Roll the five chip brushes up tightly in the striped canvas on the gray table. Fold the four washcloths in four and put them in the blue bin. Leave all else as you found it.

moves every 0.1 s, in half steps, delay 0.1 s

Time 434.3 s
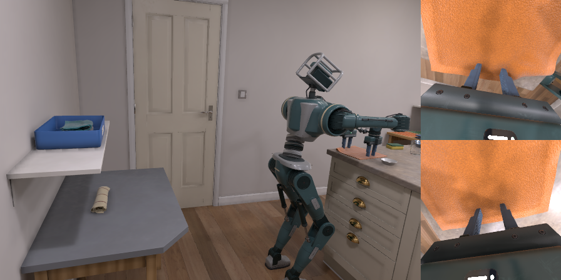C514 R766628699500600500591500541041e755560625 L746627744500600500409500459042e706553804

hold
hold
hold
R500506500499500502495 L500506500500500500494
hold
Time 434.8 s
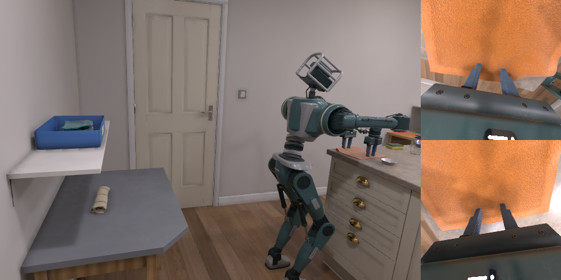C514 R766629699500600500591500541041e755560625 L746627744500600500409500459041e706554804

R500506500500500500500
hold
hold
R501506498500500500495 L502506501500500500495
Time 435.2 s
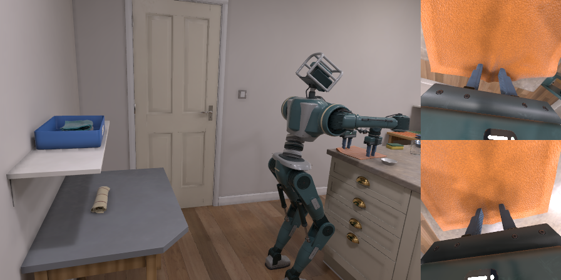C514 R766629699500600500591500541036e755560626 L746627744500600500409500459036e706554804

hold
hold
hold
R501506498500500500495 L499506502499500502495
hold
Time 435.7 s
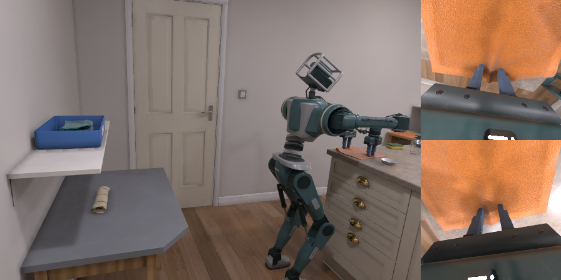C514 R766629699500600500591500541031e755560626 L746627744501600500409500459031e706554804

hold
hold
R500506500499500502494 L500506500502500501494
hold
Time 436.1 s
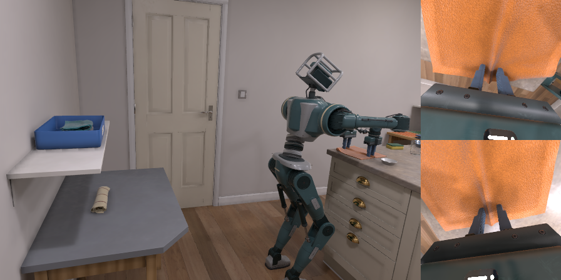C514 R766629699500600500591500541026e755560625 L746627744500600499409500459026e706554804

R500506500500500500500
hold
hold
R501506498500500500496 L500506500500500500495
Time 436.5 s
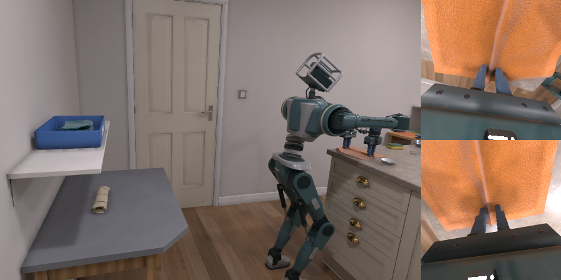C514 R766629699500600500591500541020e755560626 L746627744500600500409500459021e706554803

hold
hold
R502506501499500502494 L499506502499500502495
hold
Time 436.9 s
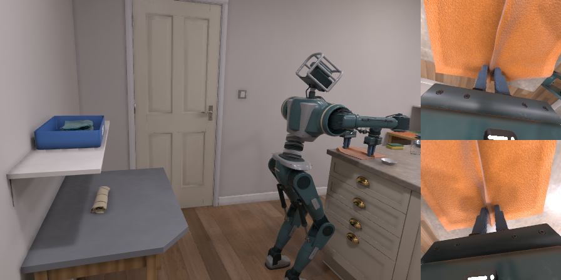C514 R766629699500600500591500542017e755560625 L746627744500600500409500459016e706554803

L502506501
hold
R501504498500500500496 L500506500500500500496
hold
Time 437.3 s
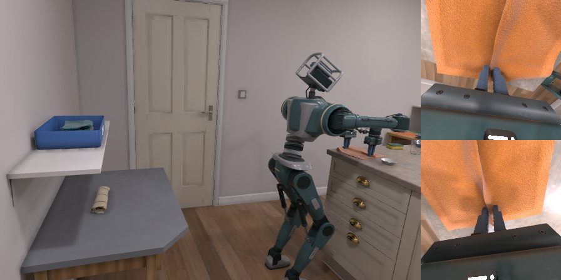C514 R766629699500600500591500542012e755560626 L746627744500600500409500459012e706554804

L499504502
hold
R502504501500502500497 L500504500500500500497
hold
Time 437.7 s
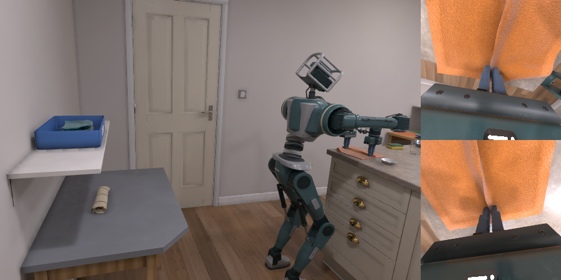C514 R766629699500600500591500542005e755560626 L746627744500600500409500459005e706554804

R501504498500500500500
R501504498
hold
R500504500500500500504 L500504500500500500504
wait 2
R501498498e499490497 L500498500
R501488498 L500488500
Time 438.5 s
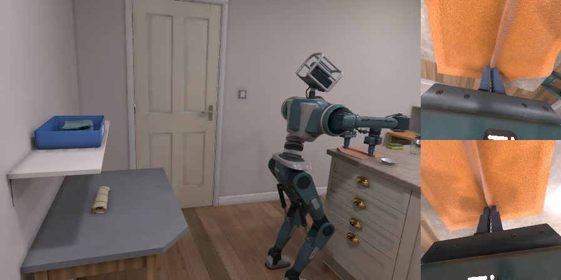C514 R766629699500600500591500541004e755560626 L746627744500600500409500459005e706554804

R500480500 L500480500
R500476500 L500476500
R500476500 L499476502e498482499
R500476500 L502476501
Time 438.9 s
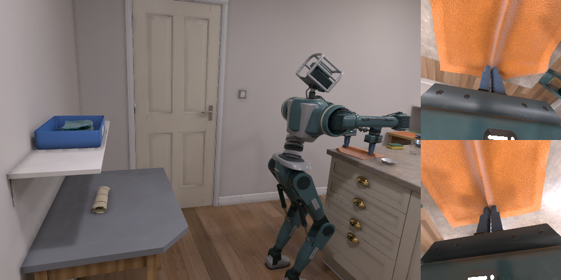C514 R766625699500600500591500541004e754557625 L746624744500600500409500459004e705553804

R500482500 L500482500
L500492500
hold
R500500500
